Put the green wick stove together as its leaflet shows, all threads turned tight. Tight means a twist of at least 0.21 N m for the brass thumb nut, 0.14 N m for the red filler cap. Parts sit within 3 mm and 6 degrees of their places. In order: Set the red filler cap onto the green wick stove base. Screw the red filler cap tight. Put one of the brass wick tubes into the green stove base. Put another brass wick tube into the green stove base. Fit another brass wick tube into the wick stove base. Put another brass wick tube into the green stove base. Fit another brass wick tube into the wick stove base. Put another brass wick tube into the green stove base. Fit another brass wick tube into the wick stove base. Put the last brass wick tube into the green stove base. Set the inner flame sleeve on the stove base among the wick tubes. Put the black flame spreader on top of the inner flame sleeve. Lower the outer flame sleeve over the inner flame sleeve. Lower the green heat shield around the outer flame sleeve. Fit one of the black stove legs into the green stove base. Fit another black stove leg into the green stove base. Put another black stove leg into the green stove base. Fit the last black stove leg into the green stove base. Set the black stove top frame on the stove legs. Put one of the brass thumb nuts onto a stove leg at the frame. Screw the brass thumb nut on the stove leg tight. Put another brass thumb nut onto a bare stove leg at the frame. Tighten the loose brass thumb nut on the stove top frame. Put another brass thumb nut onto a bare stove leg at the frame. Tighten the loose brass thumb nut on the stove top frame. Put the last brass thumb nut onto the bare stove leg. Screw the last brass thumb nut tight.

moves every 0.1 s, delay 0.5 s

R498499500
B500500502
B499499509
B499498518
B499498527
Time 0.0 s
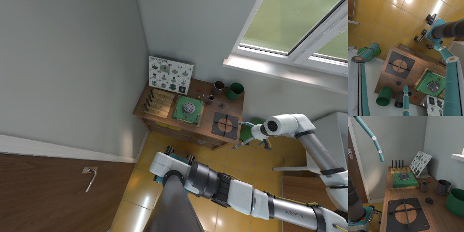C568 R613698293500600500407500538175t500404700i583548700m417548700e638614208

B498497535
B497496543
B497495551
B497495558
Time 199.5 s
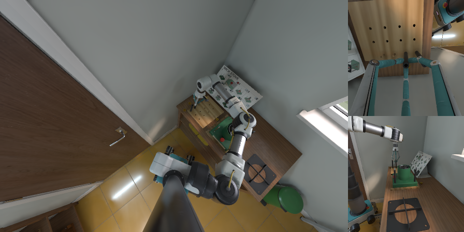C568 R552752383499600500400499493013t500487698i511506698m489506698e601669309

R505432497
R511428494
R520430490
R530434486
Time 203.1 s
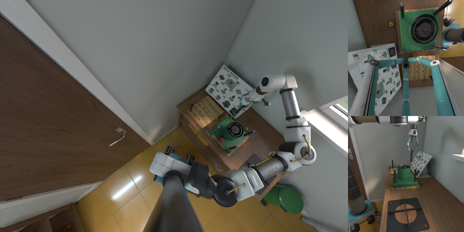C568 R626706352499600498400499494012t500487698i511506698m489506698e640647266

R498556499
R498550499
R498541499
R499530499
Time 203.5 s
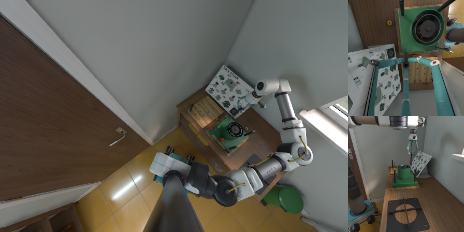C568 R626717352499600498400499494012t500487698i511506698m489506698e640651266

R499519499
hold
R498503499
hold
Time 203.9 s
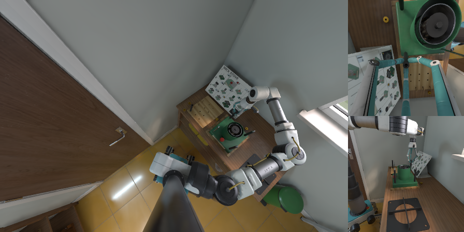C568 R626735352499600498400499494012t500487698i511506698m489506698e640659265

hold
hold
Rt500505499i489495496m509497498
Rt500502500i496498499m503499500
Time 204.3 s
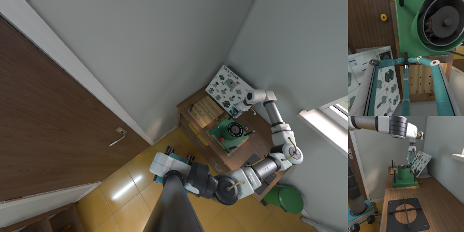C568 R626742352499600498400499494012t500487698i511506698m489506698e640662265

Rt500499500i501500500m499500500
Ri501500500m499500499
Rt500498499i502501499m499501499
Rt500498500i502501500m498501500
Rt500497500i502501500m498501500
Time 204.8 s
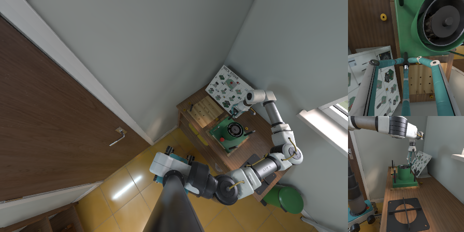C568 R626742352499600498400499494013t500487699i511507699m489507699e640662265

Rt500497501i503502501m497502501
R499497500t500497501m497502501
R499489500i502502501
R498476500t500498500i502501500m498501500
R495459500
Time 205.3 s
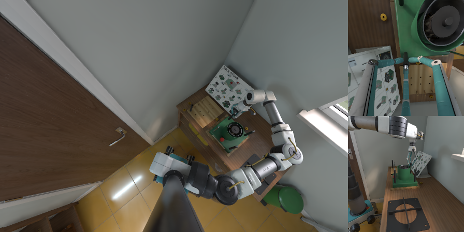C568 R626742352499600498400499494019t500484698i514508699m486508698e640662265

R490446501m499501500
R475444506t500499500
R460451511
R444468516e488488527
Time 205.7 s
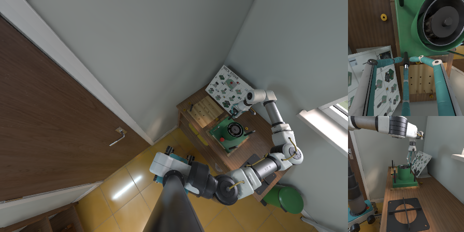C568 R626741352499600498400499494025t500481699i517510700m483510699e640662265

R434482519500499500500e485492531
R430494520
R428499520
R428501520
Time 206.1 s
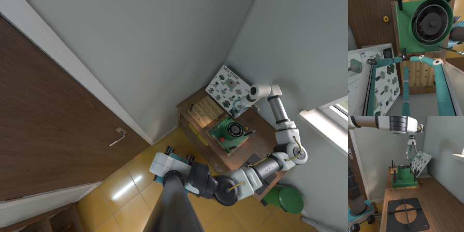C568 R621724354499600499400499494028t500479699i518510699m482510699e639656268

R427503520
R427505520501500500500
R428507520
R428509520
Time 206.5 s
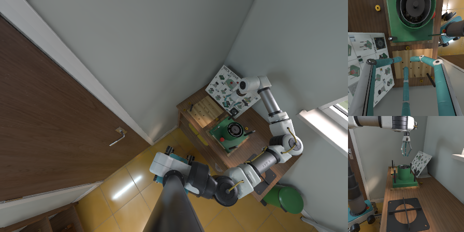C568 R603720359499600499400499493028t500479699i518510699m482510699e635653276

R429511519
R430516519
R432521518501499500500
R439530517
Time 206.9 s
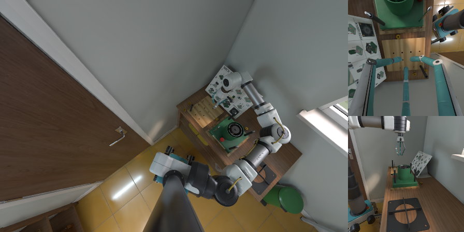C568 R580721365499600499400499493028t500479699i518510699m482510699e627654288

R448537514
R464537509
R479532505501500500500
R491520502
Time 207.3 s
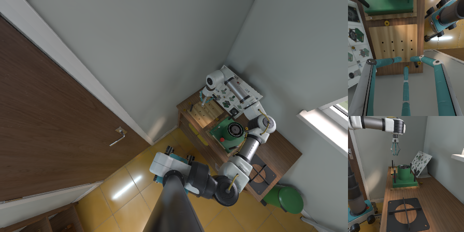C568 R558725371500600499400499493028t500479699i518510699m482510699e615656301

hold
hold
hold
hold
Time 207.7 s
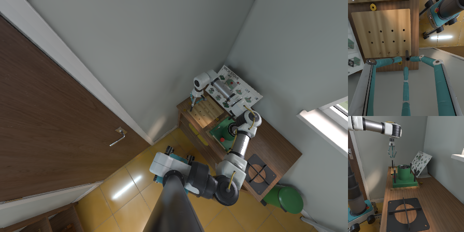C568 R543736375500600499400500492028t500479699i518510699m482510699e603662309

R498507498
R498514498
R498521498
R499523498
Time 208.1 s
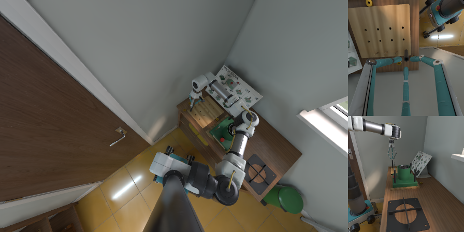C568 R542740376500600500400500492028t500479699i518510699m482510699e602664310

R499523498
R498520499
R498513499
hold
hold
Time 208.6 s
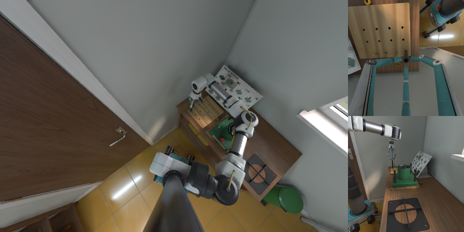C568 R542744376500600500400500492028t500479699i518510699m482510699e601666309

Rt500502500i498499500m501499500
R499499500t500508500i493496500m506496500
Rt500511500i491495500m509494500
Rt500503499i496498499m504498499
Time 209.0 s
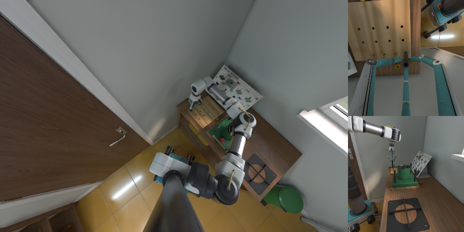C568 R542751375500600500400500492028t500479699i518510699m482510699e601670309

Rt500505498i491495497m508496497
Rt500509496i486492494m513493494
R499497499i487493495m512493496
R499489499
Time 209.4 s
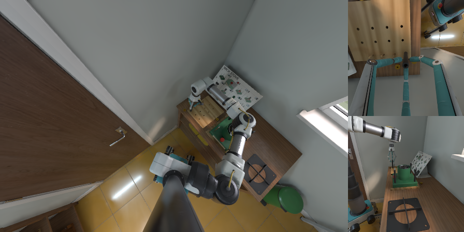C568 R542752375500600500400500492018t500485699i513508699m486508699e601670309

R499478499
R499462499
R499448499m512495496
R501437497
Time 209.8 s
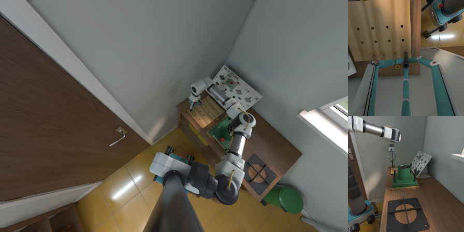C568 R542752375500600500400500492013t500487698i511506699m489506698e601670309

R504433493
R509433487
R514434481
R521440473
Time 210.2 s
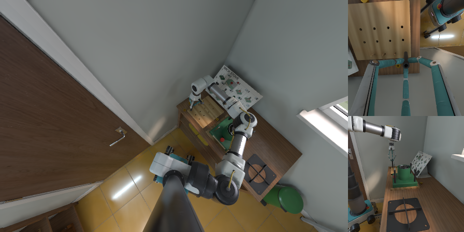C568 R542744375500600500400500492012t500488698i511506699m489506699e602665309

R528446467
R534455460
R537461456
R540469453
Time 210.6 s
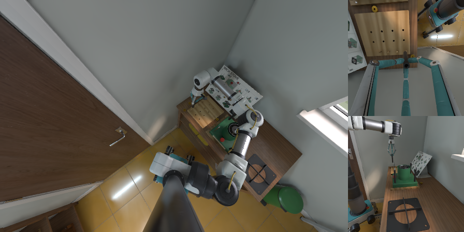C568 R543726374500600500400500492012t500488698i511506699m489506699e604657309

R542475451
R543482449e541494450
R544486448
R544490447t500507498i488492495m512494495
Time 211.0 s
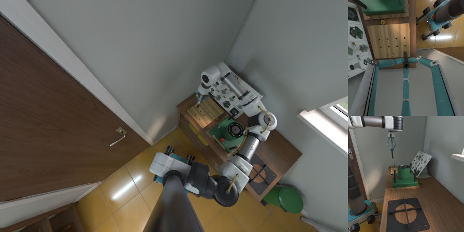C568 R552708365500600501400500492012t500488698i511506699m489506699e614649302

R544493447
R543497449
R539501453
R528506465
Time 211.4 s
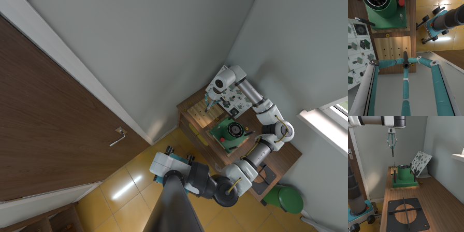C568 R565700350499600501400500492012t500488698i511506699m489506699e627646288

R517510478
R507509490
hold
hold
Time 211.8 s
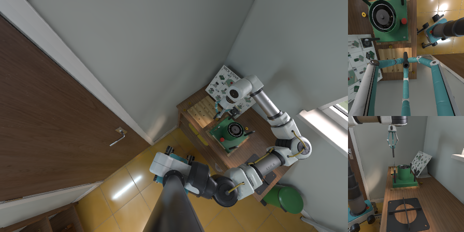C568 R580698334500600501400500492012t500487698i512505699m489506698e639646270

hold
R498499499
hold
R500501497499499500500i486493495m511495496
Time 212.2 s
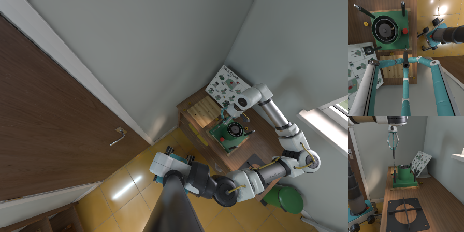C568 R588701325499600500400500492012t500487698i512505699m489506698e643648259

R502504494498500501500
R504508493498500501500
R503511495
R501513497
R499514498
R499517499
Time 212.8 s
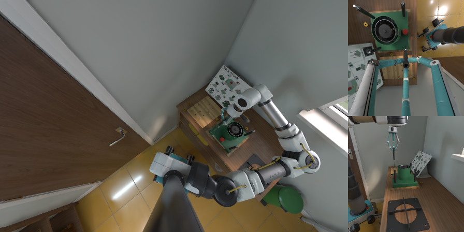C568 R588702325500600500400500492012t500487698i511506699m489506698e643649259

R499523499
R498533500
R498544499
R498552500e501518493
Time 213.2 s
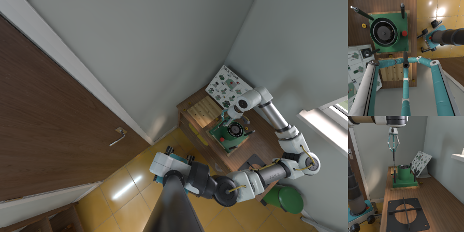C568 R589705323499600498400498492012t500487698i511506699m489506698e644650257

R499556499e501519492
R499555499e501518492
R499550499
R498542499
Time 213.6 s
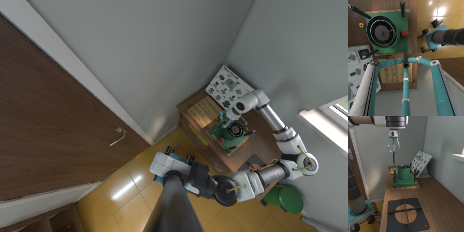C568 R589712323499600498400498492012t500487698i511506699m489506698e644653256

R498532499
R498520499
hold
hold
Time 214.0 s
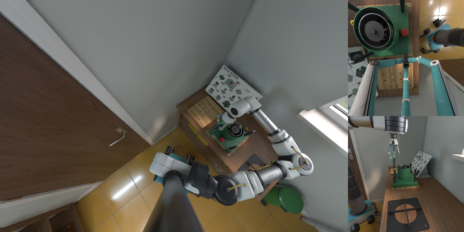C568 R589729323499600498400498492012t500487698i511506699m489506698e644659255

hold
hold
Rt500505499i489495496m508496497
Rt500502500i496498499m503498499
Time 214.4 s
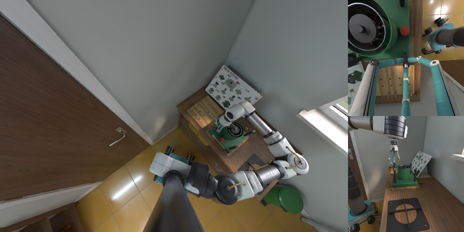C568 R589741323499600498400499492012t500487698i511506699m489506698e644664254

Rt500499500i501500500m499500500
Ri501501500m499501500
Rt500498500i502501500m499501500
Rt500498500i502501500m498501500
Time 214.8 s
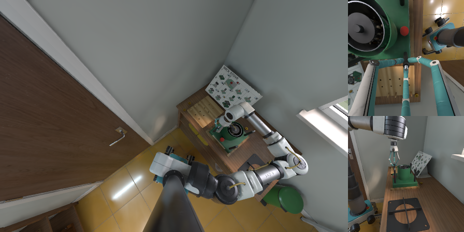C568 R589742323499600498400498492012t500487698i511506699m489506698e644664254

Rt500497500i503501500m498502500
Ri503502500m497502500
Rt500497500i503502500m497502500
hold
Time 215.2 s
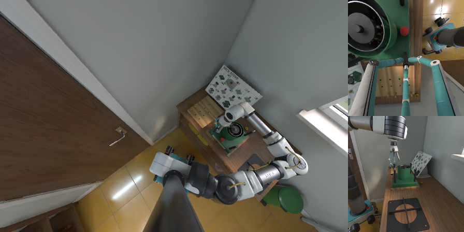C568 R589742323499600498400499492016t500485699i513507699m487507699e644664254

R499497500t500498501i501501500m499501501
R499489500i500501500m499501501
R499478500
R499461498
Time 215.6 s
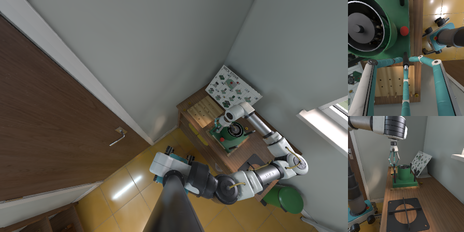C568 R589742323499600498400499492023t500482699i516508699m484509699e644664254

R502448496t500498500i502501500m498501500
R509440489500501500500t500492500i507504500m493504500
R517441480500502500500t500488500i510506500m490506500
R528452468
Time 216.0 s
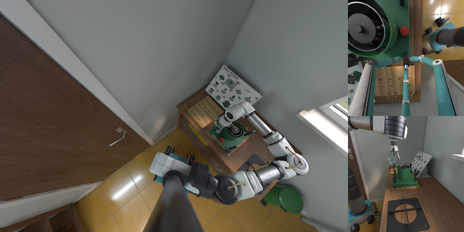C568 R589741323499600498400499492028t500480700i518510699m482510700e644664254

R537466458500503500500
R543481452500503500500
R547491449500503500500
R547498448499503499500
